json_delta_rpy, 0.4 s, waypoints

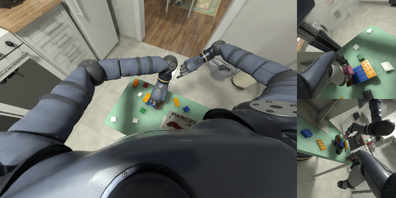R 449 -321 112, 18 32 -93, -40 89 23, 52, tips 15 1 124, 15 92 125, 6 44 74, -10 40 66, -21 39 60. L 318 -100 114, 2 -3 -100, 80 -60 3, 25, tips 14 -28 124, 22 -68 125, 4 -67 125, -10 -43 56, -22 -41 51. Base. Head -13 67. Camera 106 -13 655, 38 -8 -92, -22 -98 0

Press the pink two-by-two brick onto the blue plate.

{"right": {"position": {"x": 0.1, "y": 0.3, "z": 0.1}, "thumb": {"thumb_x": 0.1, "thumb_y": -0.4, "thumb_z": 0.1}, "index": {"index_x": -0.1, "index_y": -0.5, "index_z": 0.2}, "middle": {"middle_x": 0.7, "middle_y": 0.0, "middle_z": 0.1}, "ring": {"ring_x": -0.1, "ring_y": 0.2, "ring_z": -0.8}, "little": {"little_x": 0.2, "little_y": -0.5, "little_z": -0.2}}, "left": {"position": {"x": 4.9, "y": -6.7, "z": -23.7}, "rotation": {"roll": 1.6, "pitch": 0.8, "yaw": -4.7}, "grip": 0.11, "thumb": {"thumb_x": 4.4, "thumb_y": -41.0, "thumb_z": -19.9}, "index": {"index_x": -1.6, "index_y": 23.0, "index_z": -8.1}, "middle": {"middle_x": 1.1, "middle_y": 21.9, "middle_z": -9.6}, "ring": {"ring_x": -0.1, "ring_y": -0.2, "ring_z": -0.1}, "little": {"little_x": 0.4, "little_y": 0.0, "little_z": 0.0}}}
